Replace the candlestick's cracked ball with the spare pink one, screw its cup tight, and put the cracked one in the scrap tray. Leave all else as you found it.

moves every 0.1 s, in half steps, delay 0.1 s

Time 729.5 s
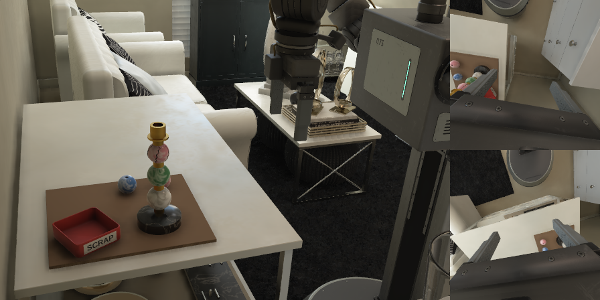C526 R542574581500600500525500403110e544509644 L530585453500600500525500403110e593513450

hold
B505500503
B517500509
B534501518
B548501526
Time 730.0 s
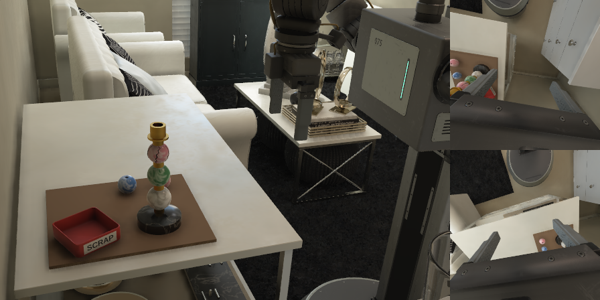C526 R540573579499600499527500404110e540509643 L529584451499600500527500404110e592513449

L489508492 B556501530
B554501528
B546501525
B534501519
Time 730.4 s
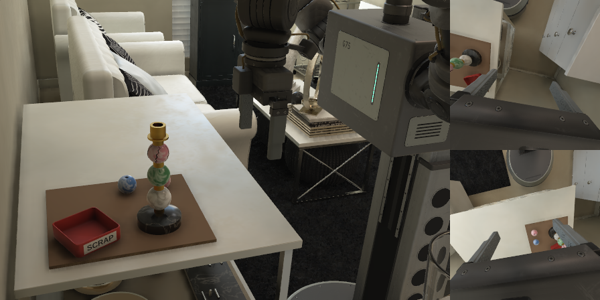C526 R515575564501600500534500406110e515509629 L515586435501600500534500406110e581513439

L509492508 B517500509
hold
hold
hold
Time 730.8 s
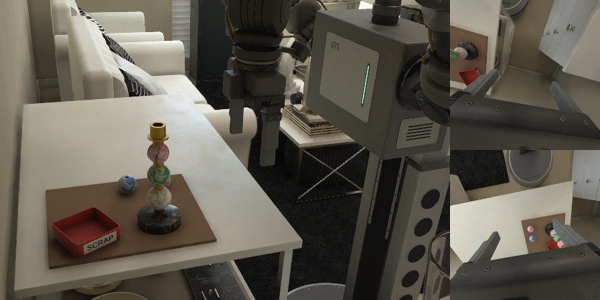C526 R511574559500600500537500407110e504509622 L513585431500600500537500407110e577513435

hold
L497504495
hold
hold
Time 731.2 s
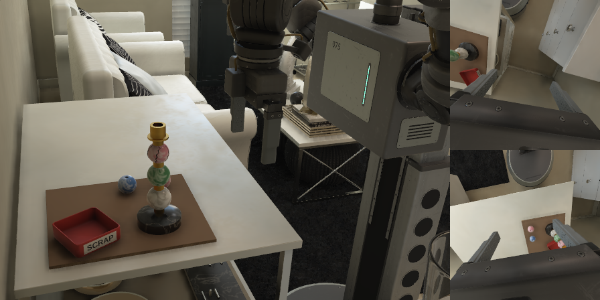C526 R511574560500600500537500407110e505509623 L513585431500600500537500407110e577513435

hold
hold
hold
R491514492496510501460e499502506 L490504512500530500460
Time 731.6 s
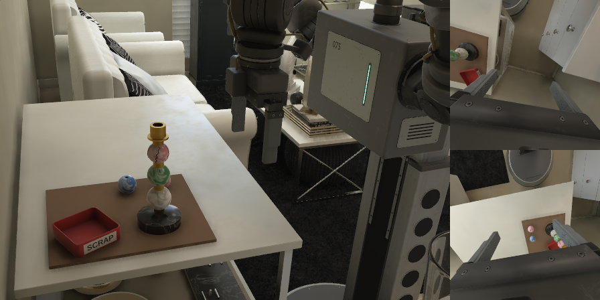C526 R511574560500600500537500407110e505509623 L514585431500600500537500407110e577513435

R484528485491522503460e496506511 L481506527500564500460
R473544479486536501460e493510517 L471506546500598500460
R468554476482544501460e489514516 L466506555500616500460
R463560471480550500500e475526514 L463508558500626500460e470494533
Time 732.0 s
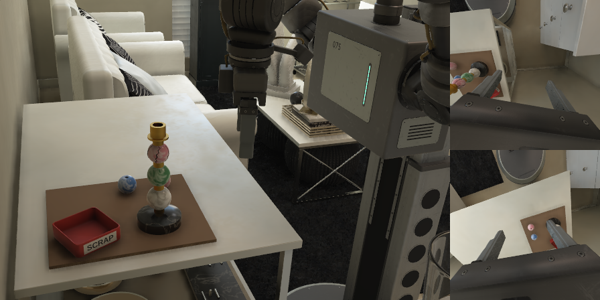C526 R508580557498600494521494402080e504510624 L510586437500600500492500400085e575512438

R463562467478552500500e462538507 L463510556500628500473e466502529
R462562465478552498500 L464512554500628500500e465506524
R462564465476552498500 L464512554500630500500e464506528
R461562467476552496500 L463510556500628500500e466506530
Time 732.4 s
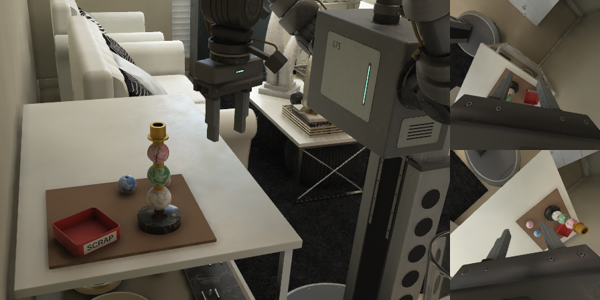C526 R500592550495598481487481403062e498516626 L503588448500600500420500441050e568512445

R461564467475552493500 L463510558502630500500e464510532
R461562469475550491500 L463508556502628500500e466508532
R461562467475550491500 L463510556500628500500e465508536
R463562467475548490500 L463510556500628502500e465508538
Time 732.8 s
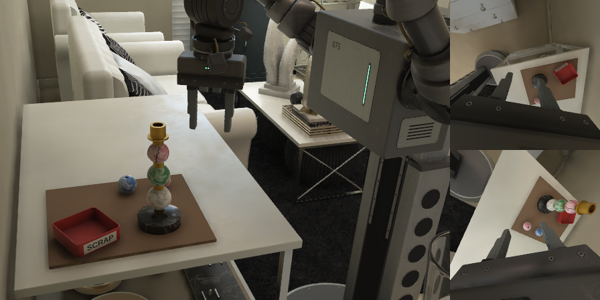C526 R493604544491594468454468417062e490527626 L495590459500600500403500523050e561513451

R463562467474548487500 L463510556500628502500e465512538
R463562467472548485500 L463510556502630500500e464512542
R463560467472548485500 L463510556500628500500e464512544
R463562467473546483500 L463510556500628500500e465514547
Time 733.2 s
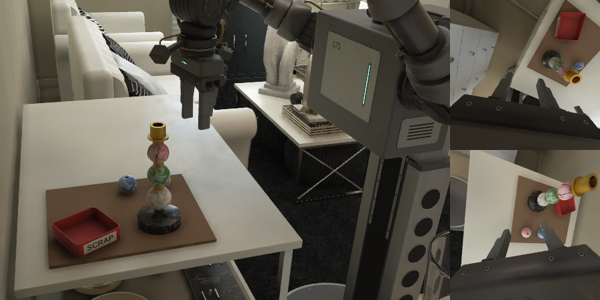C526 R486616537487589456428461443062e483539626 L488592469500600500453500588050e554515459

R466562463473546481500 L463510556500630500500e468514551
R468560462471544479500 L466510555500628500500e470512554
R471560460471542479500 L465508557500630500500e472514554
R473560461471540479500 L463510556502628500500e474514556
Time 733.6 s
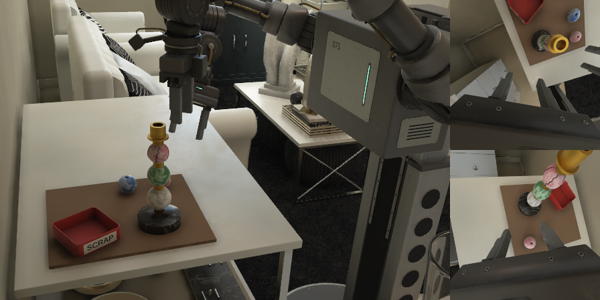C526 R479628530484582445410465475062e477554626 L481594480500600500536500593050e547518469

R475560459472540477500 L463510556502630500500e473516558
R477558457470538474500 L464512554500628500500e475518559
R478556455470538474500 L464514554500628502500e478520557
R481554456470536474500 L464522552500628500500e478524555
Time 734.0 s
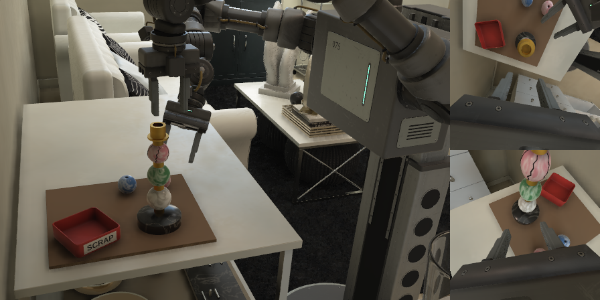C526 R474640522481574435402479505062e474570626 L474596491501600500594500534050e542521480

R485550457472532475500 L467528547500626500500e479524547
R488540463477524480500 L473528536500606500500
R493528472484516485500 L482524523502578500500
R497514485491508492500 L490516508502542500500
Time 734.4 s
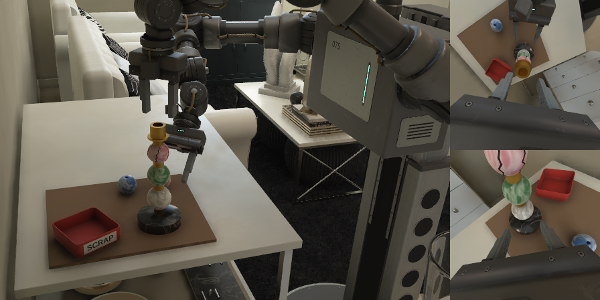C526 R471649515478566428404497527062e474585625 L468601500500600499591499458050e538525490

hold
hold
L502498500500500500500
hold
hold
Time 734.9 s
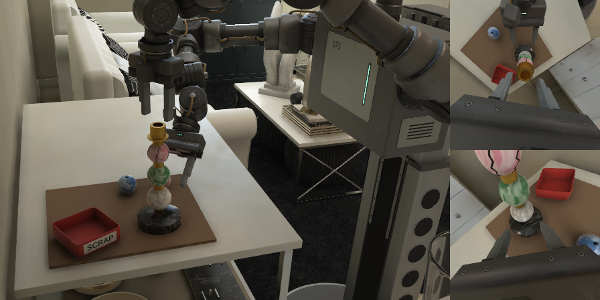C526 R471650514478565427404500529062e474589625 L467602500500600500585500447050e537526491

R497514483
R492528468
R489540457
R487540457 L500504498
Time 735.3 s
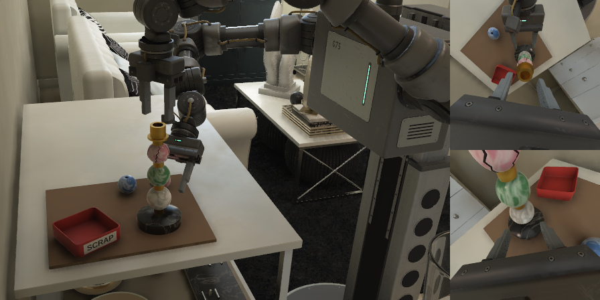C526 R470654510478565427404500529062e474591622 L467602500500600500585500447050e537526491

R492536466 L500516500500506502500
R496526479498502502500 L502528502500512502500
R498518489 L502534502500512502500
R499516496 L502534502
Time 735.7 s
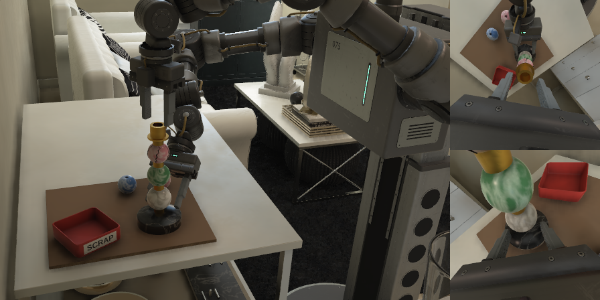C526 R469660504477564427404500529062e474596615 L467606500500600500582500443050e537526490

L500530502
L500528500
L500520498
hold
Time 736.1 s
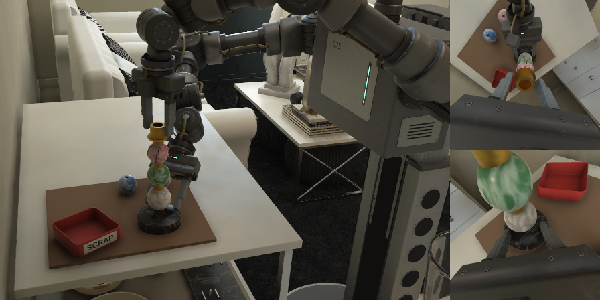C526 R468660504477563426405500530062e475598615 L468612501499600500581500442050e535528489

hold
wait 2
L498500498
L496500497
hold
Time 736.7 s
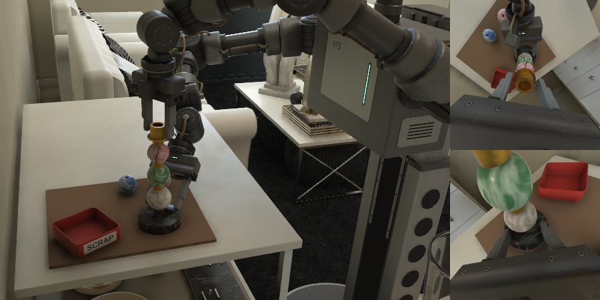C526 R468661504477563426405500530062e475598615 L468612501499600500582500442050e535529488

hold
L498500498
hold
hold
L498502498500500500473
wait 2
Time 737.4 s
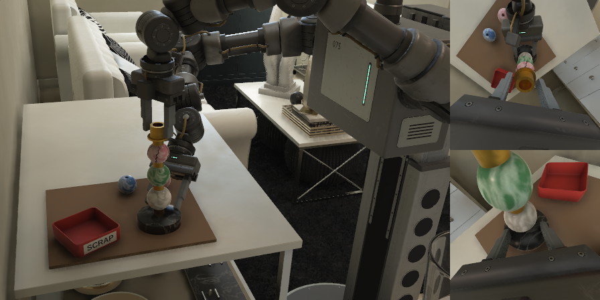C526 R468661504477563426405500530062e475598615 L467612500499600500582500442050e535529488

L500500500
hold
hold
L500500500500476498500
L498500500500432500500e489520494
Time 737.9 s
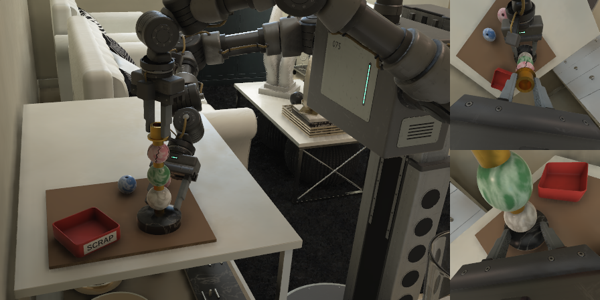C526 R468661504477563426405500530062e475598615 L467612500499600500582500442033e535529488

L500500500500394500500
L498500500500380500500
L498500500502376500500
L500500500502376500500
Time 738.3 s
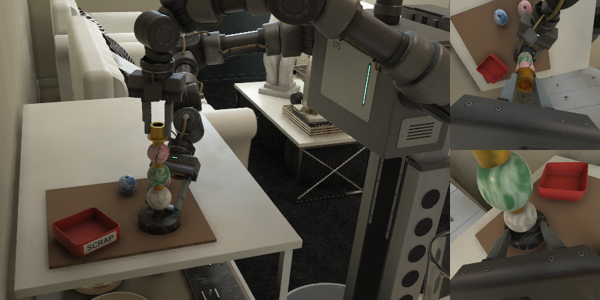C526 R468661504477563426405500530062e475598615 L467612500500600499600500495033e533533488

L498500500502376500500
L498500500500376500500
L498500500500378500500e494514501
L498500500500378500500e498504500
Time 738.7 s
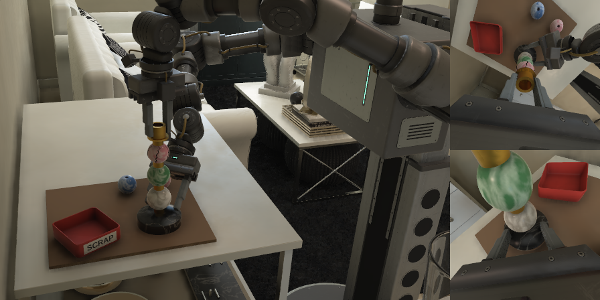C526 R468661504477563426405500530062e475598615 L468612500500600499572500570033e530538487

L498500500500376500500e502498498
L498500500500378500500e500502500
L498500500500378500500e500500498
L498500500500376500500e500500498
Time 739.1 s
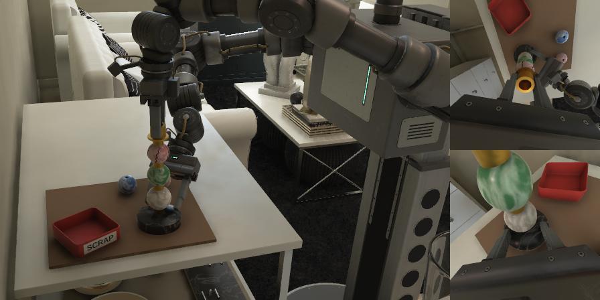C526 R468661504477563426405500530062e475598615 L468612500501600500499500600033e530538487

L498500500500376500500e500500498
L498500500500378500500e502498498
L498500500500376500500e500498498
L498498498500376500500e500498498
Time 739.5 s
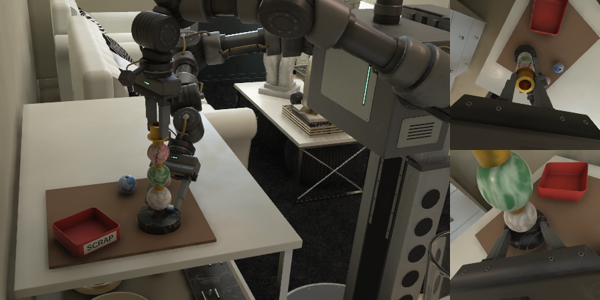C526 R468661504477563426405500530062e475598615 L468612500501600500427500568033e530538487

L498498498500378500500e498500500
L498498498500376500500e500498498
L498498498500378500500e502494498
L498498498500376500500e502496500
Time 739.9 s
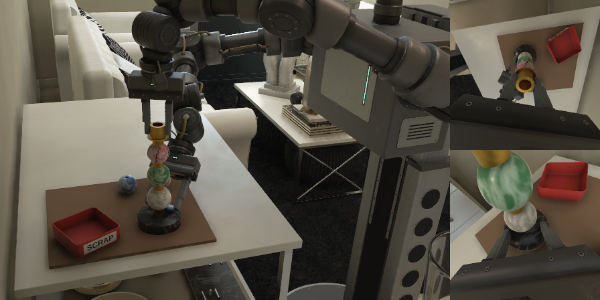C526 R468660504477563426405500530062e475598615 L467612501500600501400500493033e530538486

L500498498500376500500e500496502
L500498498500376500500e498500502
L500498498500378500500e500496500
L500498498500376500500e497500504
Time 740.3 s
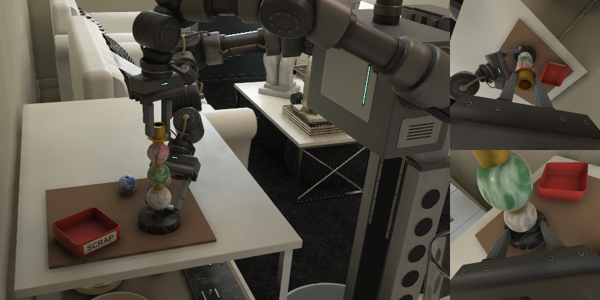C526 R468660504477563426405500530062e475598615 L467612500499600501437500422033e530538485

L500498500500400500500
L500498500500444498500
hold
L500498500500498500500
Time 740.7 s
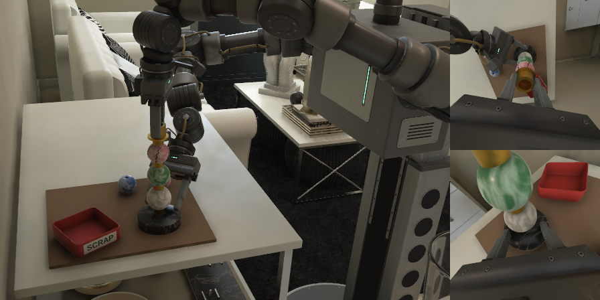C526 R468661504477563426405500530062e475598615 L467612500499600500496500400033e530539486

hold
hold
L500500500500504500511
L500500500500514500500
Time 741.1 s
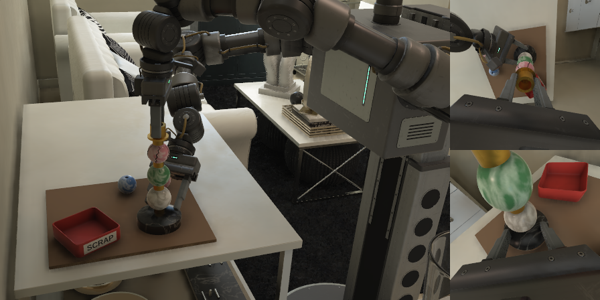C526 R468661504477563426405500530062e475598615 L467612500499600500497500400033e530539486

L500500500500548500500e508484501
L498500498500586500500
L500500498500612500500
L500500498500618500500
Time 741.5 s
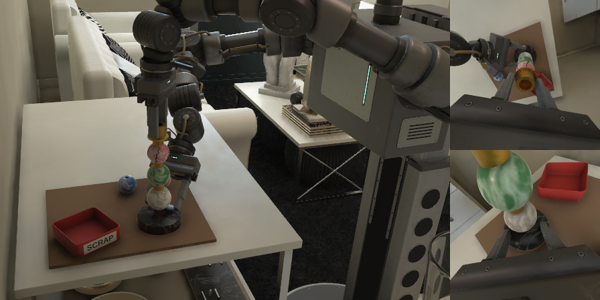C526 R468661504477563426405500530062e475598615 L467612501499600500469500405044e531537486

L500502498500618500500
L498502500500616500500e505490505
L498500500500616500500e500500502
L498500500500618500500
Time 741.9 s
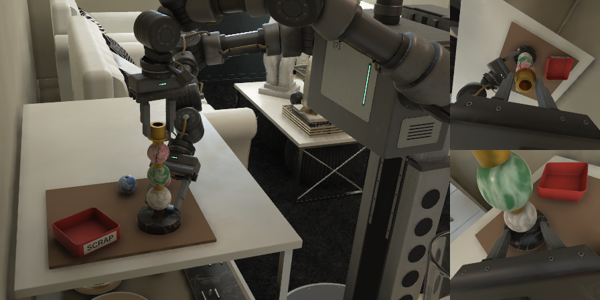C526 R468661504477563426405500530062e475598615 L468612500500600500411500454044e533533487

L498500498500616500500e498502502
L500500498500616500500e498504502
L500502500500616500500
L498502498500618500500e502498502
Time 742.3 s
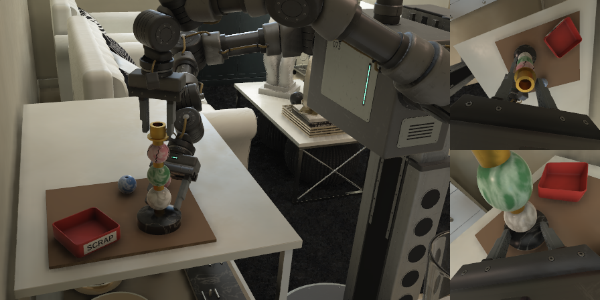C526 R468661504477563426405500530062e475598615 L467612500500600500404500530044e532534487

L498500500500618500500e499500504
L498500500500618500500e496504501
L498500498500618500500e500498502
L500502498500618500500e500500500
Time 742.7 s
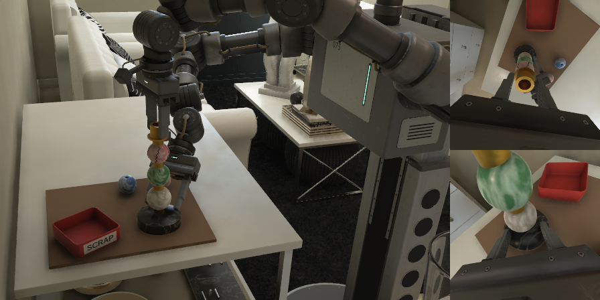C526 R468661504477563426405500530062e475598615 L467612501500600500453500588044e533533487

L500502498500618500500e500500500
L500500500500616500500e500500500
L498500498500618500500e498500502
L498500500500618500500e500500502
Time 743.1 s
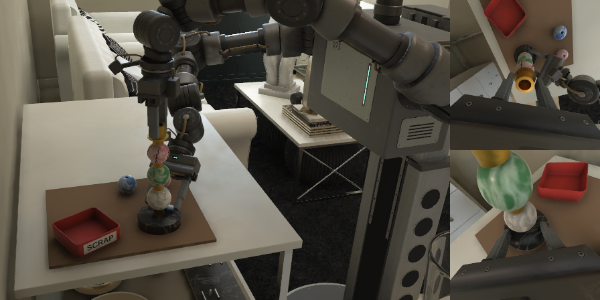C526 R468661504477563426405500530062e475598615 L467612500500600500529500596044e533533487

L498502500500616500500e500500500
L500500500500616500500e500498500
L498500498500616500500e500500498
L498500498500616500500e498500500
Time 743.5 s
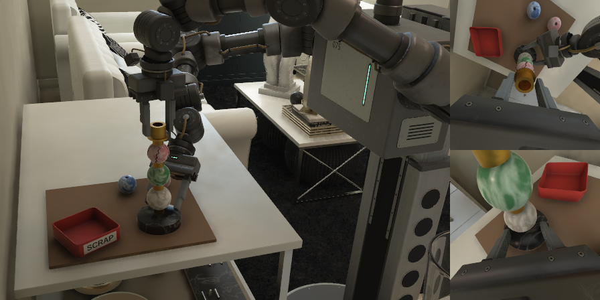C526 R468661504477563426405500530062e475598615 L467612501500600499588501547044e533533487

L498502498500616500500
L500502500500612498500
L500500498500576498500
hold
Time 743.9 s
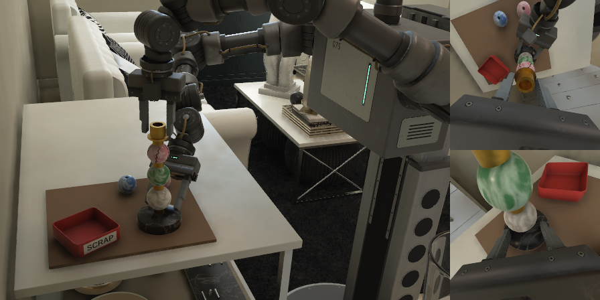C526 R468661504477563426405500530062e475598615 L467612500499600499596500473044e533532488

hold
hold
L500502500500500500479
hold
hold
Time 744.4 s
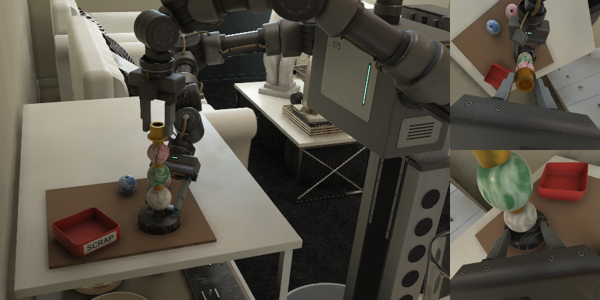C526 R468661504477563426405500530062e475598615 L467612500500600500591500459044e534531488

L498500498
hold
hold
L498500498500492500500
L498500498500454500500
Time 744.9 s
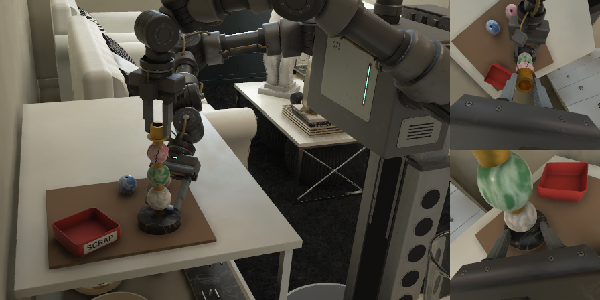C526 R468660504477563426405500530062e475598615 L467612500500600500591500459033e534531488

L498500498500412500500
L498500498500386500500e485530493
L498500498500378500500
L498500498500378500500
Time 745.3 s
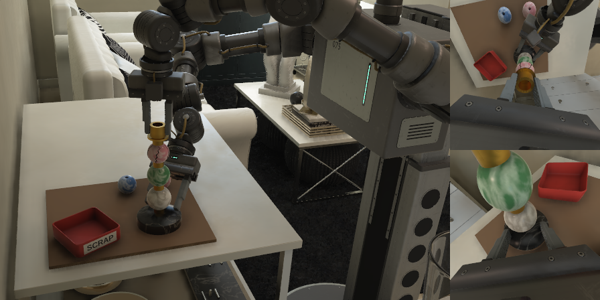C526 R468660504477563426405500530062e475598615 L467612500500600499600500506033e532534487

L500500498500378500500
L500500498500380500500e494508499
L500500498500378500500e500498498
L500500500500378500500e502496498
